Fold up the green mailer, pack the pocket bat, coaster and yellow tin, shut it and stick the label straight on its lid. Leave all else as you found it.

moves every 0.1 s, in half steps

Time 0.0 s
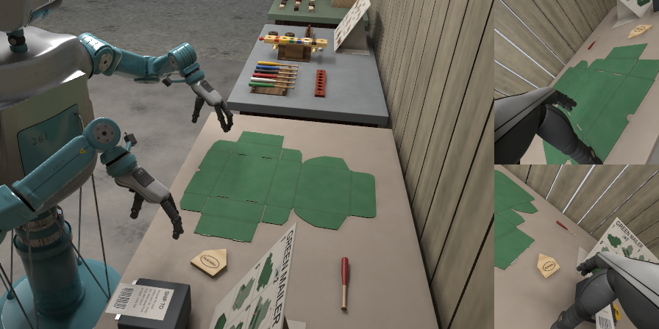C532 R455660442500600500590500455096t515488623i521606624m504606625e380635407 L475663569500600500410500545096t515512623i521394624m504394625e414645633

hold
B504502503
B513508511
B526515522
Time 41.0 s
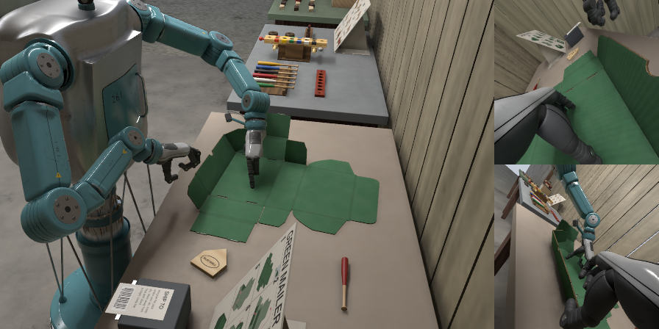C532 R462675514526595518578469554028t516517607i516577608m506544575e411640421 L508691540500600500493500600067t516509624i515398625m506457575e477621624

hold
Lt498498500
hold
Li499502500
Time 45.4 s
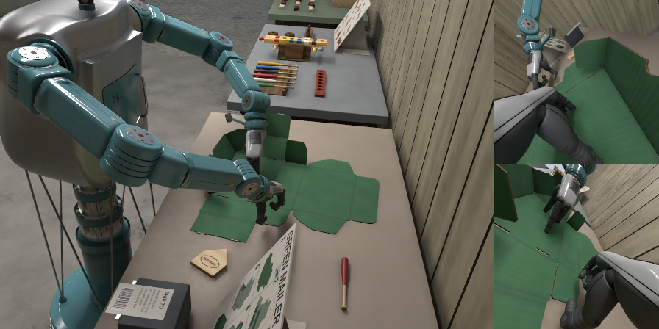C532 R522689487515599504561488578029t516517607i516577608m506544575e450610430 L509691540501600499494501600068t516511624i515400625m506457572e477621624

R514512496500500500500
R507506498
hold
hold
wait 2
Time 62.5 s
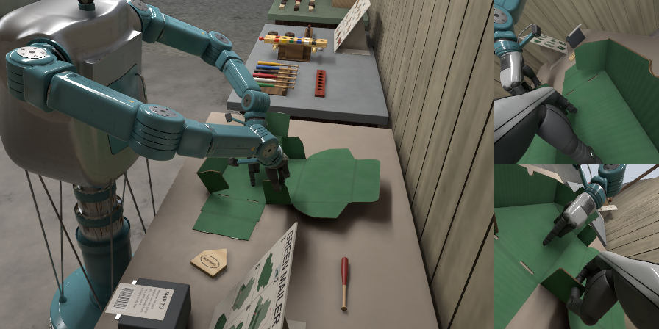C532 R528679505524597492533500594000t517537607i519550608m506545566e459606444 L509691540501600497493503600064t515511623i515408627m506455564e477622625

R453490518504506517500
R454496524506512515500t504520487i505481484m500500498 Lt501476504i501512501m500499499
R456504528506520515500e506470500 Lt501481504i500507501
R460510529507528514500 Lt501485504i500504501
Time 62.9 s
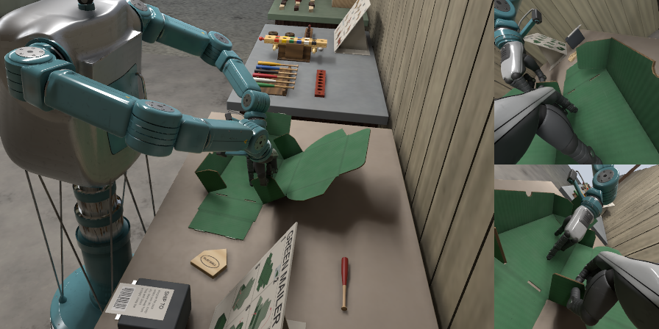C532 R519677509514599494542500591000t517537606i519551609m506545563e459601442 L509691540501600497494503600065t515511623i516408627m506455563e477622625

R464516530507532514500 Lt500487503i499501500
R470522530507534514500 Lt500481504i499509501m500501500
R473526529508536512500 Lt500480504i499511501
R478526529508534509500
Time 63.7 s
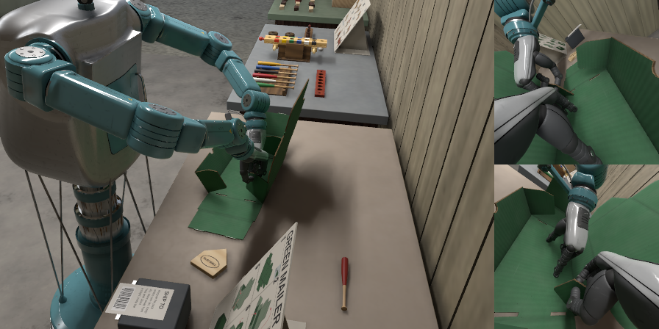C532 R510682517502600498574500567000t517537606i519551609m506545561e459605444 L509691540501600497494503600066t515511623i516406627m506455563e477622625

R496512507
hold
R498510506502500504500
hold
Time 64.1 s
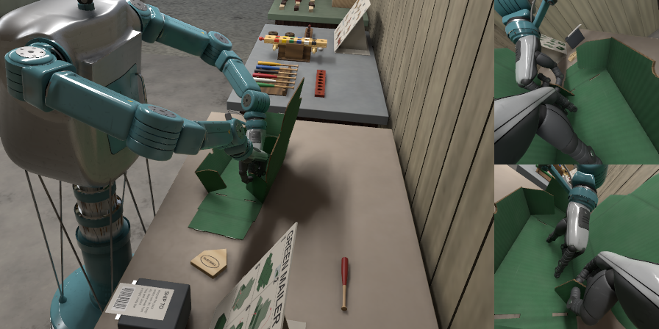C532 R510683517501600499575500566000t517537606i519551609m506545561e459605443 L509691540501600497494503600066t515511623i516406627m506455563e477622625

R500510506
hold
hold
hold
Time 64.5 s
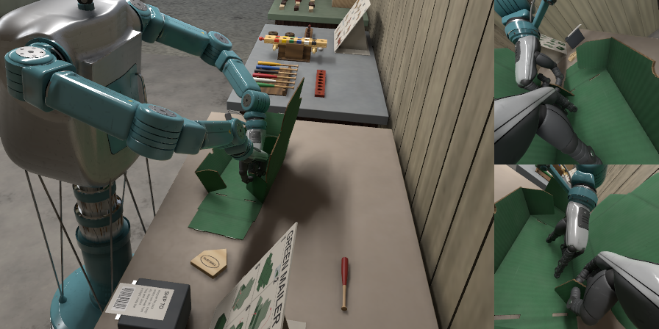C532 R510683517501600499575500566000t517537606i519551609m506545561e459605444 L509691540501600497494503600066t515511623i516406627m506455563e477622625

L498540509e490524494
Le480542493
Le471554491
Rt504519490i505480481 Le468558489
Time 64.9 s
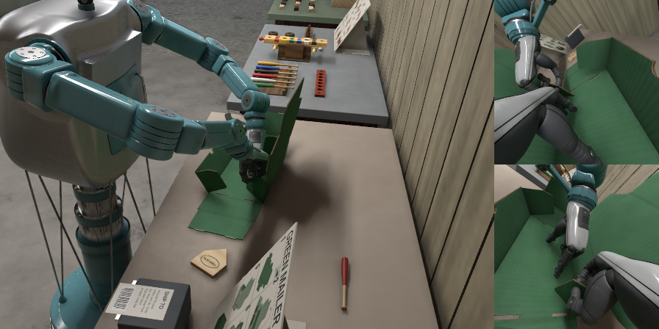C532 R510683517501600499575500566000t517537606i519551609m506545561e459605444 L508691540501600497494503600066t515511623i516406627m506455563e474627624

Re500498503 Le465558486
Le463556482
Le461556478
Le461556475
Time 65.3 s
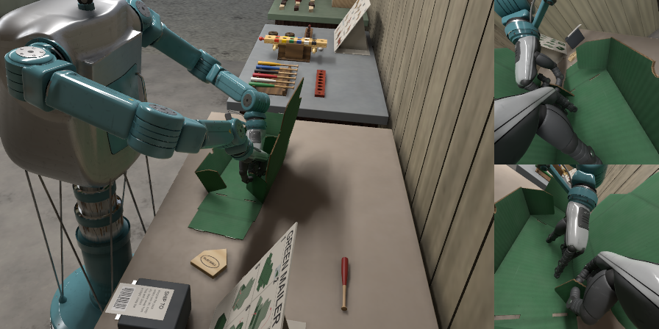C532 R510683517501600499575500566000t517537606i519551609m506545561e460604444 L508691540501600497494503600065t515511623i516406627m506455563e467636622

Le462554471
Le460552467
Le458550462
R496512505 L495524506e471536473
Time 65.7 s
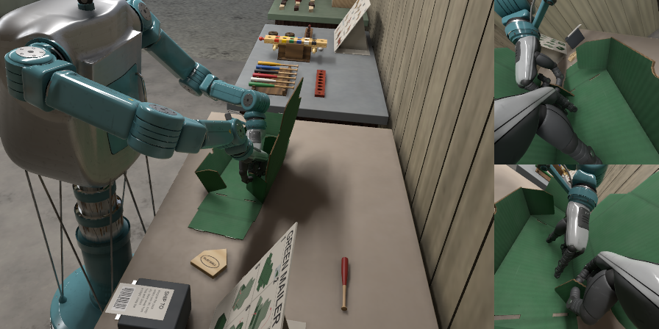C532 R510683517501600499575500566000t517537606i519551609m506545561e460604444 L508691540501600498494502600065t514511623i516406627m506455563e460646616

R493516505 L493502502e489514488
R493516505i505480480 L496470499t501483503i500508501e504496501
L499438502t502490502i501504501e516484506
L503408505t501512497i500482496m500500502e524476509
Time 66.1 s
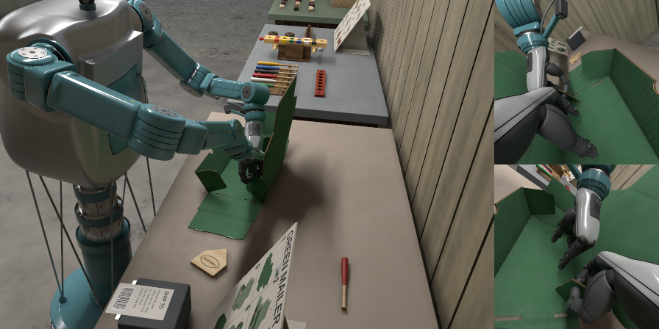C532 R509684518501600499575500566000t518537606i519551609m506545561e459605444 L508682541500600500493500600044t515494627i516416629m506455563e461646616

L504396511m500501508
L507410526497500500500t500512498
L505452525m500500506
L503488513m500500505
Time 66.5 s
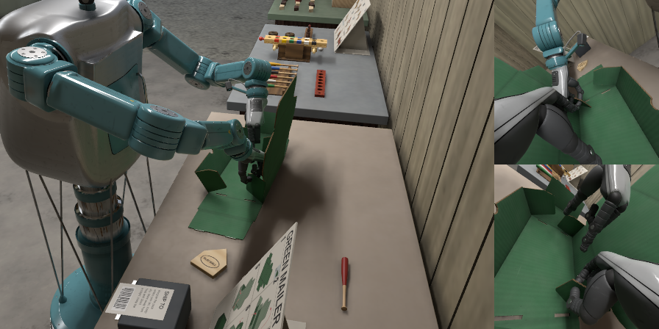C532 R509684518501600499575500566000t518537606i519551609m506545561e459605444 L508667545500600499493501600064t515508624i515403626m506456571e464641620

Lm500500504
hold
R500500500500500500500t503518491 L500500500
hold
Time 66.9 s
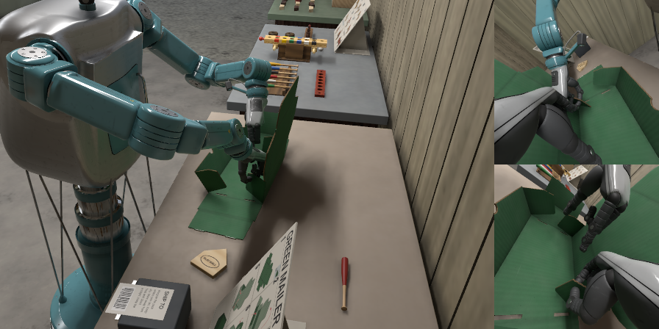C532 R509683518501600498575500566000t518537606i519550609m506545561e459605444 L508667545500600499493501600064t515508624i515403626m506456574e464641620

hold
hold
Ri505480479
R499508502 L503492513
R496510502 L502474538497500500500
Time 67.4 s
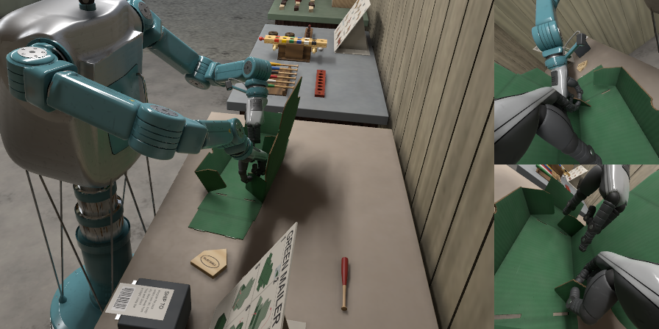C532 R509683518501600499575500566000t518537606i519550609m506546561e459605444 L508667546500600499493501600064t515508624i515403626m506456574e464640620

R493512502 L504460566493500499500
L509464591490500499500
L514470605490500499500
L516474612490500499500
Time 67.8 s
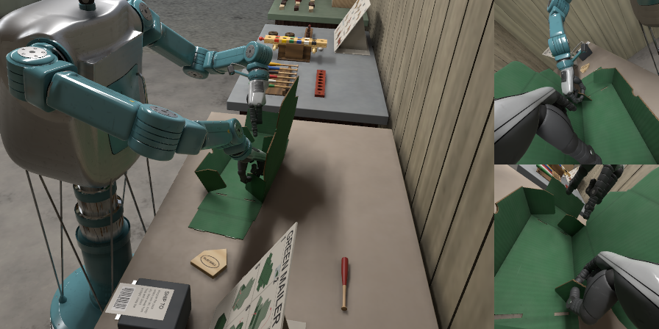C532 R509683518502600498575500566000t518537606i519550609m506545561e459605444 L510659563501600492493508599064t515508624i515403626m506456574e460635633

L516478612490496497500
L513486612491488489500
L508498611493476481500e419480565
L504510610495466475500e399488559
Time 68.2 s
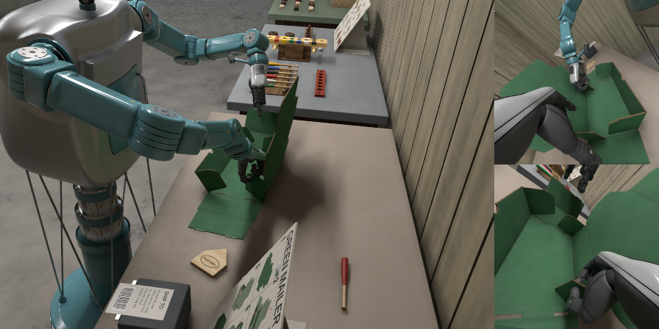C532 R509683518502600498575500566000t518537606i519551609m506545561e459605444 L513656586510598486485516598064t515508624i515403626m506456574e447630647

L504516608496460471500e388502540
L504518608497456469500e387518517
L501524598492458478500
L497532578481462495500
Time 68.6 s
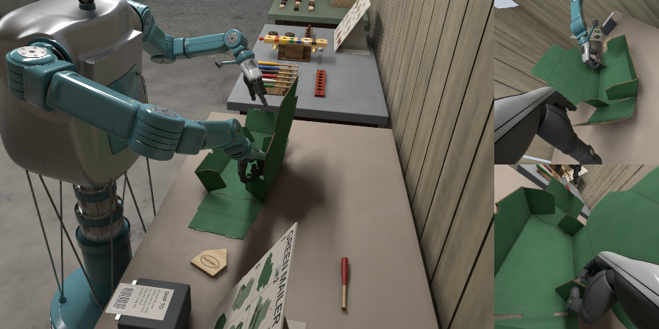C532 R509683518502600498575500566000t518537606i519550609m506545561e459605444 L515659608533594487462525589064t515508624i515403626m506456574e425633652

L494538550470468514500
L492540525463478526500
L492538506460486532500
L491536498459490533500
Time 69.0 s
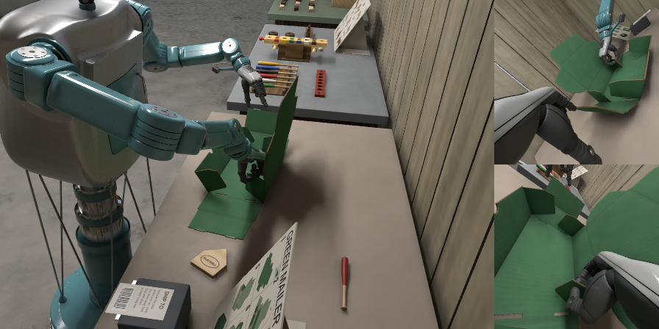C532 R509683518502600498575500566000t518537606i519550609m506545561e459605444 L513666614522592469442538572064t515508624i515403626m506456574e420638648

Ri506479478 L491536495459490533500
L491538495458490535500
L488538495458492535500
L488538495459492533500
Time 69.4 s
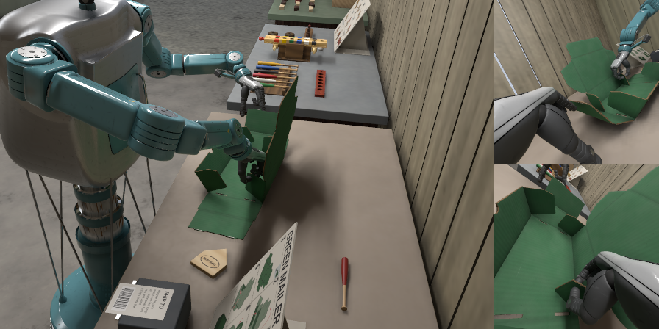C532 R509683518502600498575500566000t517537606i519550609m506545561e459605444 L510674612503582443428541555064t515508624i515403626m506456574e423642644

L491536495463492532500
L493530496467492527500
L493524496475494521500
L497516497484496513500
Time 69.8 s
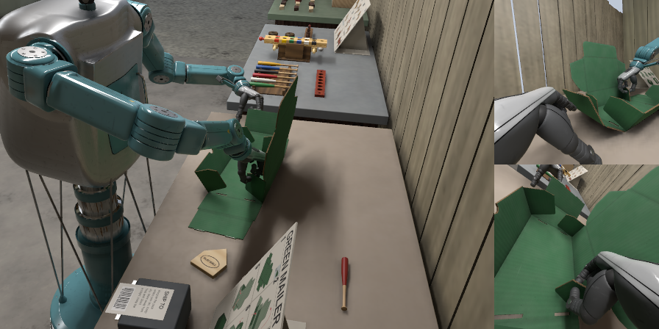C532 R509683518502600498575500566000t517537607i519550609m506545561e459605444 L507679611492565425417538542064t515508624i515403626m506456574e426646640

L498508499494500508500
hold
L500500500500500500500
Rt503518492
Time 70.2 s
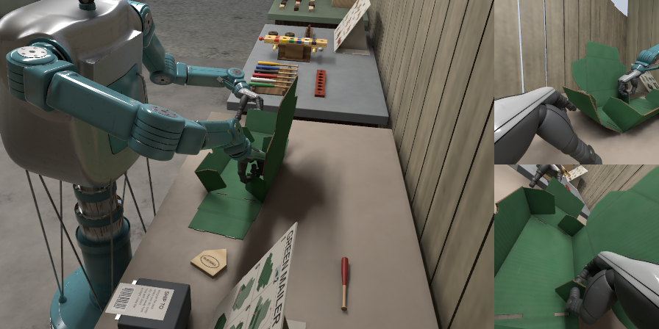C532 R509683518502600498575500566000t517537607i519550609m506545561e459605444 L507680611490562422416537540064t515508624i515402626m506456574e427646639

hold
hold
Lm500500503
Lt500502499i502494498m499496520
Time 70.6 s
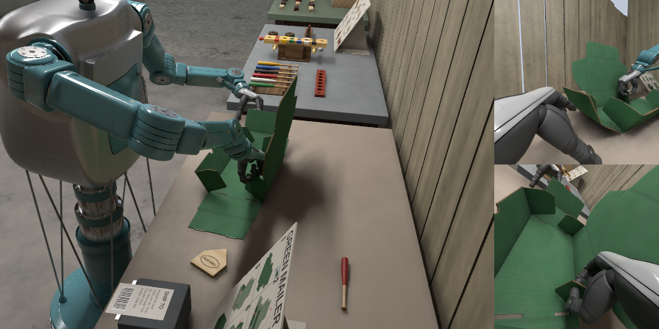C532 R509683518501600499575500566000t518537607i519550609m506545561e459605444 L507680611490562422416537540064t515508624i515402626m506457576e427646639

Lt500503499i504493498m498475542
Lt500504499i505492498m498451546
Li504493498m499442531
Lm500459512
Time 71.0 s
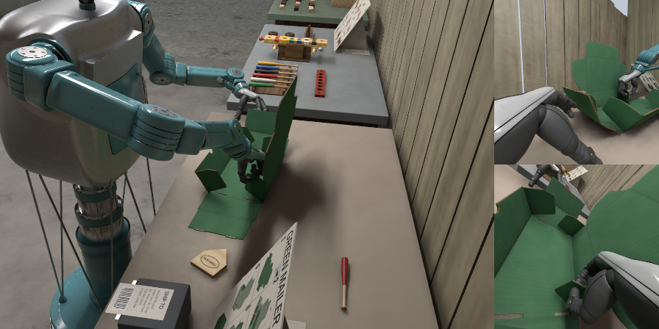C532 R509683518501600499575500566000t518537607i519550609m506545561e459605444 L507680611490562422416537540096t515512623i520397625m504406626e427646639

Lm500479501
hold
Lt500502499m500497499
Lt499511495
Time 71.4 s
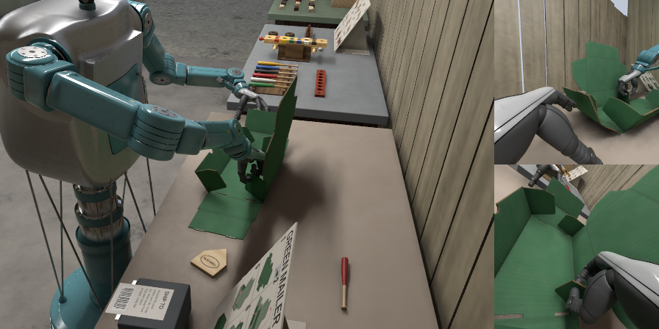C532 R509683518501600499575500566000t518537607i519550609m506545561e459605444 L507680611490562422416537540096t515513623i521397625m504394625e427646639

Lt498517492
hold
hold
hold
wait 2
